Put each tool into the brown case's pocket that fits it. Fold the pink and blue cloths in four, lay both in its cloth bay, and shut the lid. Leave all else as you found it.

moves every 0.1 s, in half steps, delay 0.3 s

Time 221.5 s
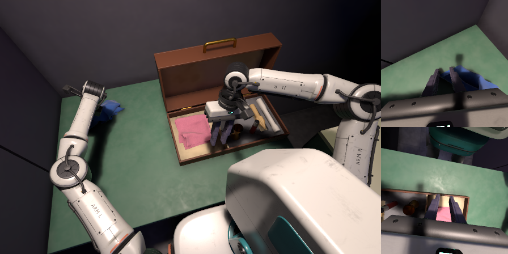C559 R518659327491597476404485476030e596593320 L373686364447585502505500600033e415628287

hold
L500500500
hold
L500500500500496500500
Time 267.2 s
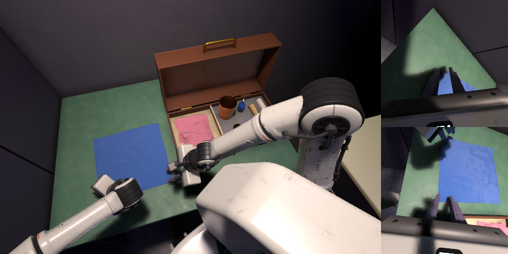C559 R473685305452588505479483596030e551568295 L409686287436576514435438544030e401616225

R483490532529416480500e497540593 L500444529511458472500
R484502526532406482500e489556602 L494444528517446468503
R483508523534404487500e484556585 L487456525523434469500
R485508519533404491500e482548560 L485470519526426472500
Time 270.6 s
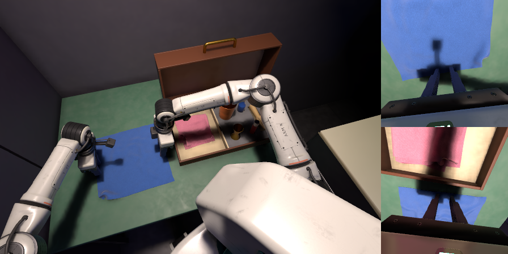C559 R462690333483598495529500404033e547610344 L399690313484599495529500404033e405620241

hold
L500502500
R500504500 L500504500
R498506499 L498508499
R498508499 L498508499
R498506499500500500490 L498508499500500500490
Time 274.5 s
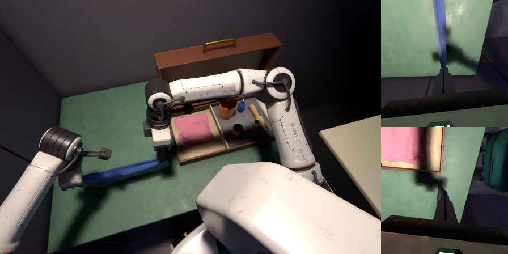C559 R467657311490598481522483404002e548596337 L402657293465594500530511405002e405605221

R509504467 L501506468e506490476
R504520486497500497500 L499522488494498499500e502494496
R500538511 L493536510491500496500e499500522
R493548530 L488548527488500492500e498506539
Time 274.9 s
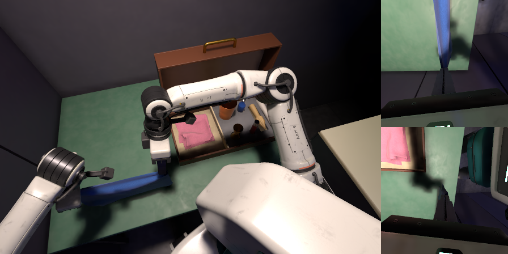C559 R471652296495596474518476405002e547593333 L404652279458591502529516406002e406601209

R488552545500498500500 L484552541489500491500
R487552553 L482550549489500491500
R486550560502500501500 L482550555491502491500
R484550563502500501500 L480552559491502491500
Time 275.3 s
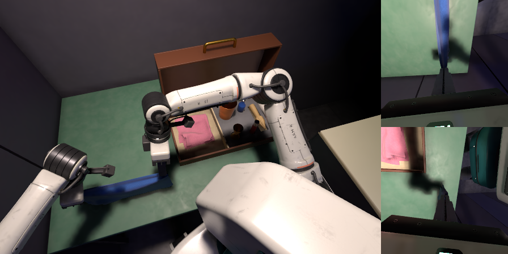C559 R469659299495596473518475405002e545596335 L403660282463593495530507405002e406601212

R484550565504498502500 L479552561491502491500
R484552565 L479552561491502491500
R484552563502500501500 L480552559491502491500
R484554563502500501500e491532511 L482552555491500491500
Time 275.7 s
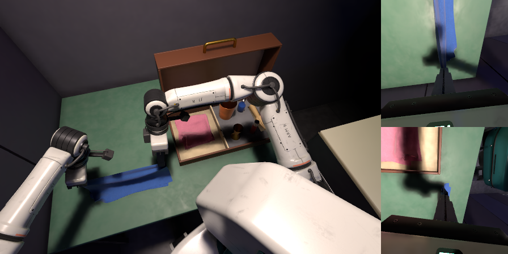C559 R466670311495596474519475405002e544603339 L400670294470595488529497404002e406604226

R486554560504498502500e490528508 L482552553491502491500
R487550553e489528506 L484550550491502491500
R489544543502500501500 L487546538493502492500
R493538534502500501500 L491538529494502493500
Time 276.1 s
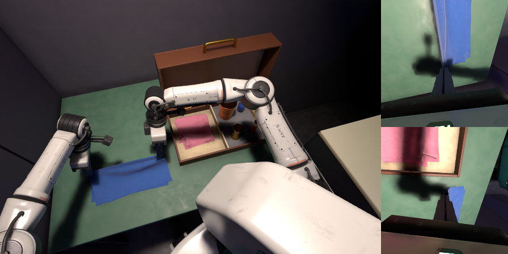C559 R462680324494597475520476405002e542610342 L396680306478596481528488405002e409610242

R496526523 L494524517495500496500
R499518513 L496514509497500497500
R499510506502500501500 L497508503
hold
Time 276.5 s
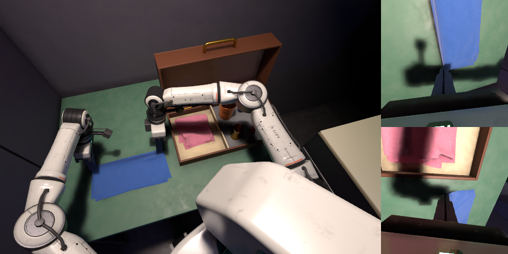C559 R460688332493597475521477405002e539616343 L394689314484596476526481405002e414618255

hold
R502502501500500500500 L498502499499500502528
R502502501498500504500
R502502501496500505500 L498502499
R501502498494500508500 L497500501
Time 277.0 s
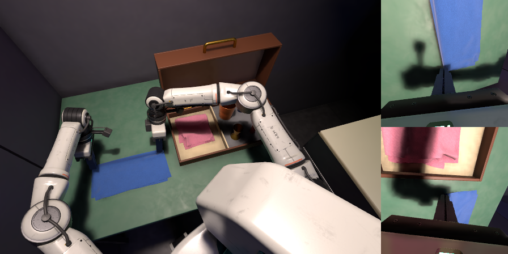C559 R460690333492597476521478405002e539617344 L394690315485596476526480406002e415620257

R499502497493500510500 L499492502
R502502496494502513500 L504478500500498500500
R499500497493502515500 L512464499502490501500
R499498497495502515500 L521454498504476502500
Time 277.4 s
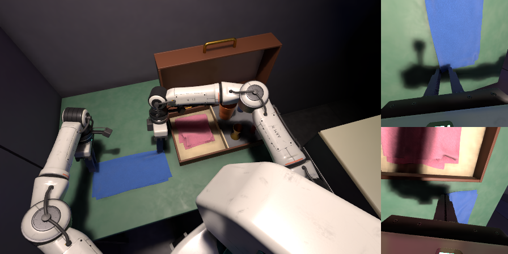C559 R460690333489596473522476405002e542618345 L394690314485596475526480406030e415620257

R499500497497502516500 L539458496508452501500
R499500497497502516500 L558466493512430503500e499468482
R499500497497502516500 L570480492515414507500
R498500499500502515500 L578490492514404508500
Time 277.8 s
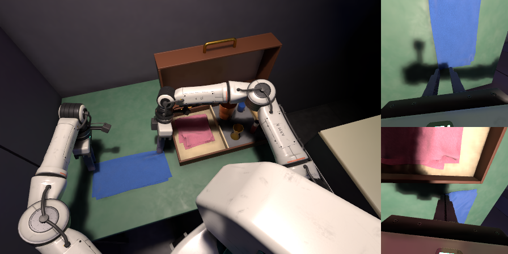C559 R460690332479593470523475406002e549619348 L396683314486596475535481408030e416617256

R498500499503504517500 L583496491513398506500
R500498500503504517500 L583496491513396506500
R500498500504504515500 L581496491510396507500
R500500500502502514500 L581498491508396506500e505466478
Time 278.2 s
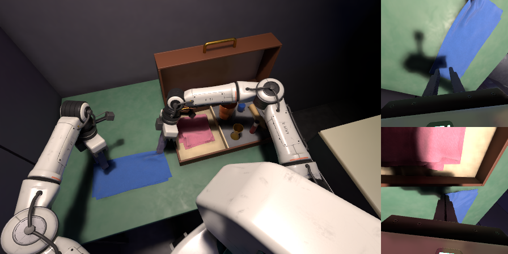C559 R460690332467589470525477406002e556621351 L411678313495598480582492443030e415611251

R500500500504502511500 L581504491503396503500e511466485
R500500500503502508500 L582506489499396502500e514470493
L582508489496396498500e514474493
R500500500500500500500 L581510491496396494500e515474491
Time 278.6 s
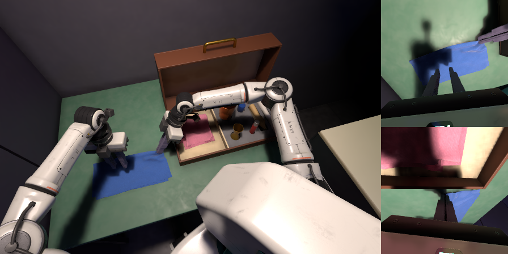C559 R459690332456586473525483405002e564622352 L428677311502599488599500517030e414604245

L583510491495396491500
L580510492497396492500
L573508494499404493500
L566506495499416493500
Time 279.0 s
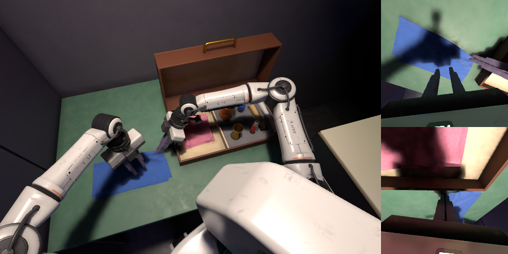C559 R459690332453585475524485404002e565622352 L446679308511599492558500581030e417598243

L547506497498440495500
L528504497500462496500
L513502499501480498500
L504500500
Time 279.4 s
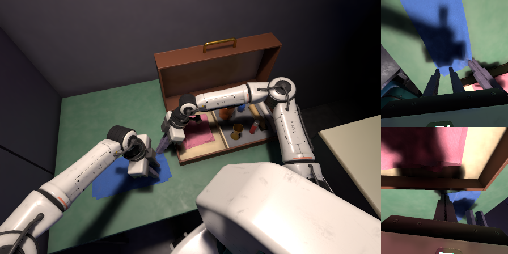C559 R459689332453585475524485404002e565622352 L462681307519598502491500600030e422591240

hold
hold
L503512499503498499500
L504524500
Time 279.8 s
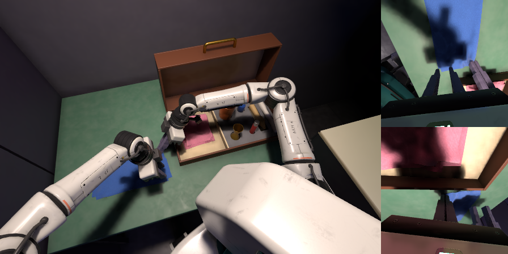C559 R459690332453585475524485404002e565622352 L466681307520598505473500596030e424588239

L505536498504498500500
L504540500504498502500e507498510
L503530499502498501500
L502518501
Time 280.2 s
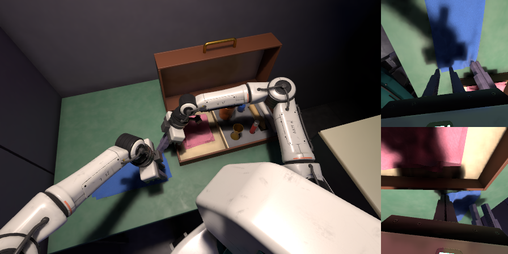C559 R459690332453585475524485404002e565622352 L467683307520598506472499596030e424588240

hold
hold
L500500500
hold
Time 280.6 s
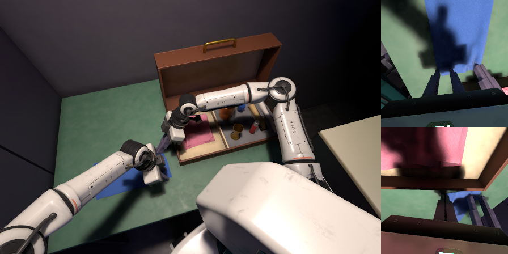C559 R459690332453585475524485404002e565622352 L468691307520598508471498596030e424589242

hold
L500504500
L501506498
L503508499
L503508499500500500494
L502510501
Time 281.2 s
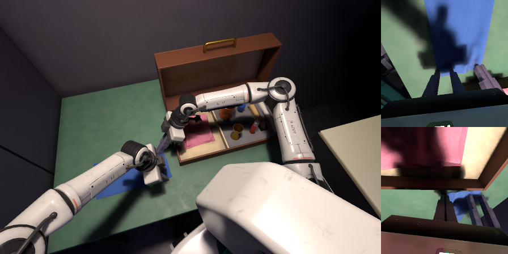C559 R459690332453585475524485404002e565622352 L468691307520598509471497596030e424589242

L501510503500500500490
L501510503500500500490
L498510504500500500490
hold
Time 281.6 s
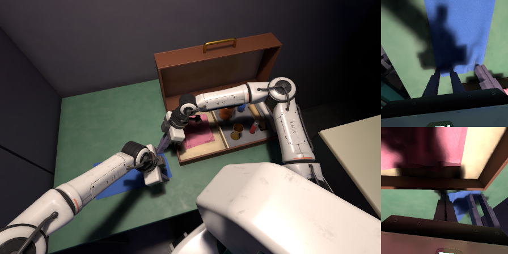C559 R459689332453585475524485404002e565622352 L468692307520598509470497595030e425589242

L498508504500500500490
hold
L499510502
L499510502500502500495
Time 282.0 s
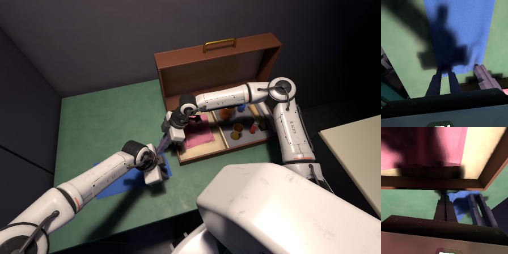C559 R459690332453585475524485404002e565622352 L468692307520598509470497595020e425589243

L499510502500502500495
L500510500500500500495
hold
L498510499500500500495
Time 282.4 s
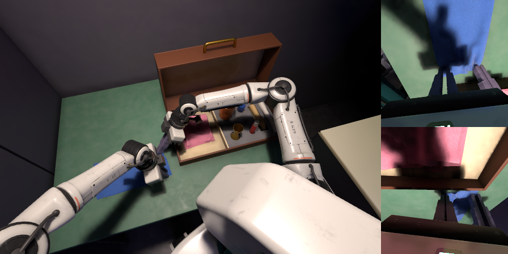C559 R459689332453585475524485404002e565622352 L468692308520598509471497596011e425590243

hold
hold
hold
hold
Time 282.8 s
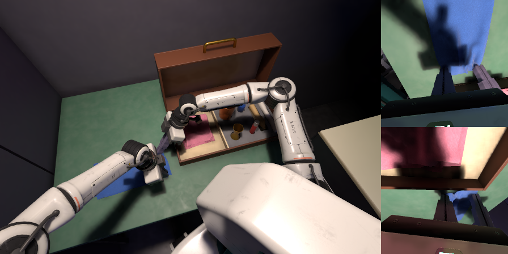C559 R459689332453585475524485404002e565622352 L468692308520598509471497596002e425589243

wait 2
L498498499
L498486499499500502520
L496486505
L494494508498500499536
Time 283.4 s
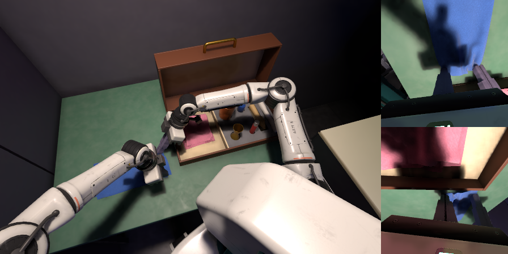C559 R459689332453585475524485404002e565622352 L468692308520598509471497596000e425589243

L492500512
L495500511498500499500
L498500505
hold
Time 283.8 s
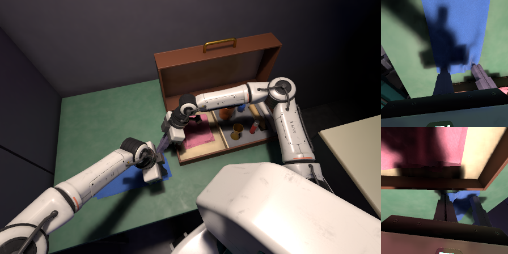C559 R459689332453585475524485404002e565622352 L467690308519598508471498596004e425589243

hold
L502502496
L503502493
L505502489
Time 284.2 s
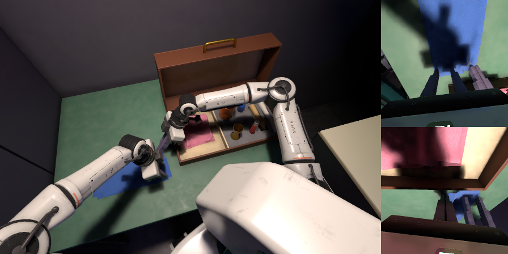C559 R459689332453585475524485404002e565622352 L466690310520598507471499596036e425590244

L505504489
L503506493
L502508496
hold
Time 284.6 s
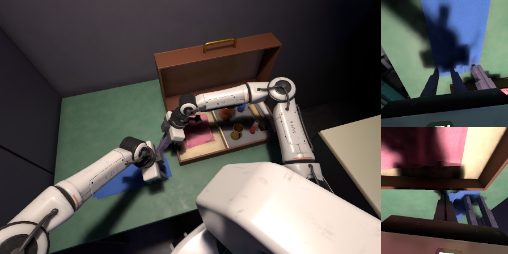C559 R459690332453585475524485404002e565622352 L467690308520598508471499596036e425590243

hold
hold
L502502501
L501506503498500499500
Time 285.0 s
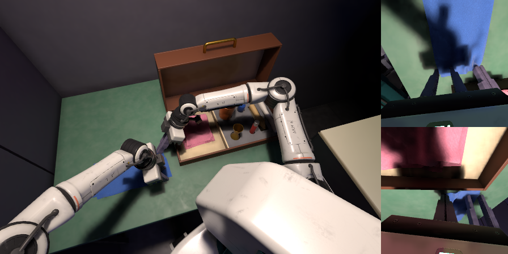C559 R459690332453585475524485404002e565622352 L467691307520598508471499596036e425590243

L500508504
L501508503
L502510501499500502490
L499510502499500502490
L499508502498502499490
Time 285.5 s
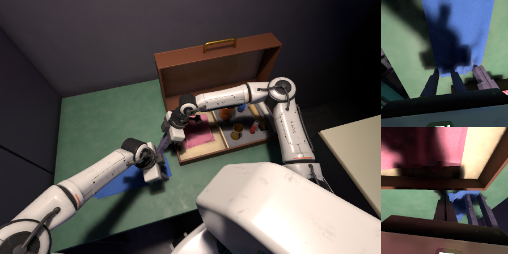C559 R459689332453585475524485404002e565622352 L467692308520598507470499596036e425590244

L499508502
L499508502500500500490
L499508502500500500490
L499508502500500500490
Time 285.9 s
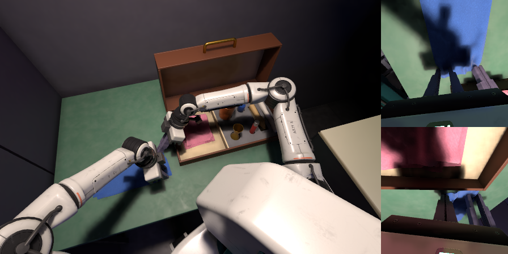C559 R459690332453585475524485404002e565622352 L467692309519598506471500596026e425590245

L498508504
L499508502498500499492
L500508500498500499492
hold
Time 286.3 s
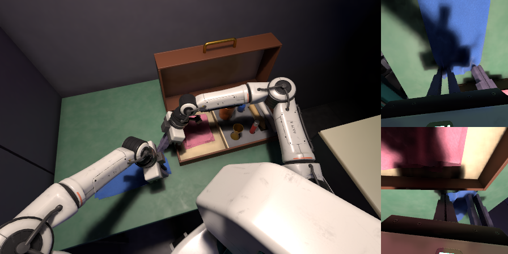C559 R459690332453585475524485404002e565622352 L467692309519598507471499596016e425590245

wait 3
L499508497
L499506497499500497500
L499504497
L499504497498500499495
L501506498500500500500
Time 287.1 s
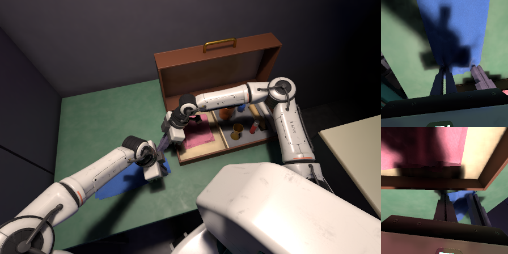C559 R459689332453585475524485404002e565622352 L467692310519598507471499596007e425591245

hold
hold
hold
hold
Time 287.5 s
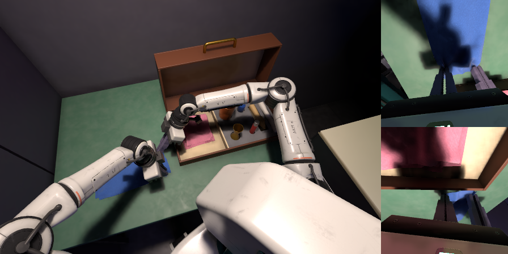C559 R459689332453585475524485404002e565622352 L467692309520598507471500596007e425591245

hold
R499498502 L500502500
R499494502 L500498500
R500490500 L500490500
R500488500 L500480500
R500488500 L500478500
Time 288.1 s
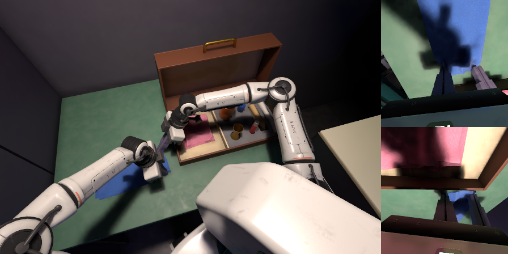C559 R459689332453585475524485404002e565622352 L467692309520598507471499596002e425591245

R500488500 L500480500
R500490500 L500484500
R500492500 L500490500
L500496500
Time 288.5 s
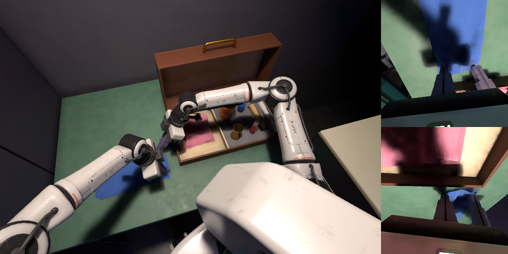C559 R459687332453585475524485404002e565621352 L467688309520598507471499596002e425590243

hold
hold
L498506505498500499500
L497512512496500498500
L494518517494500499500
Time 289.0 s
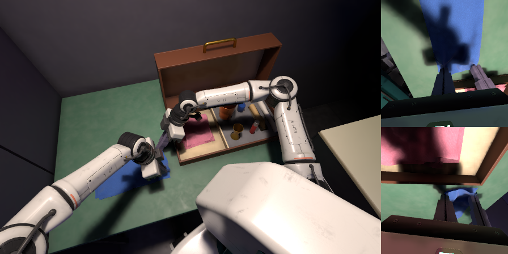C559 R459685332453585475524485404002e566620352 L467686309520598507471500596002e425589243

L495520520494500499500
L496520518495500498500
L495518515496500498500
L496514509
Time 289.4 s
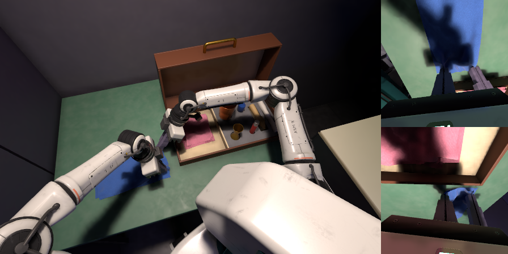C559 R459685332453585475524485404002e566620352 L466688312521598504471502596002e425591246

L498510505497500501512
hold
hold
hold
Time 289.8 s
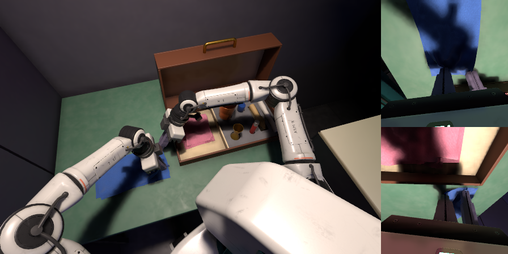C559 R459685332453585475524485404002e566620352 L465692315522598501471506596002e425595250

hold
hold
hold
hold
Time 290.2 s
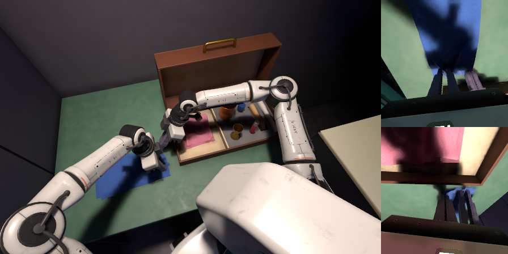C559 R459685332453585475524485404002e566620352 L465692315522598500471506595014e425595251

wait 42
L501506498500500500513
L501506494
L503506488498500499526
L505506485
L505506485
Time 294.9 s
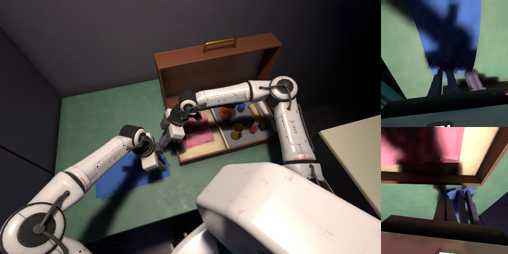C559 R459685332453585475524485404002e566620352 L465692315522598501471506596014e425595251

L504506482
L504506482498500499500
hold
L501506494
